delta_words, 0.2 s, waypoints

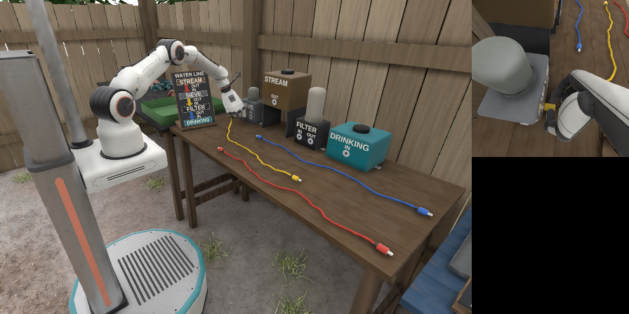R 29 542 1546, 20 82 54, 43 42 -80, 2, tips 21 50 153, 26 82 156, 9 64 89, -14 61 79, -31 60 72. Base. Camera 579, 0 48 88, 100 1 0

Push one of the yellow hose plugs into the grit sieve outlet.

R right 8 up 3 away 8 tipaway 0 close 1t507526487i505475486m500500500r500500500l501500500
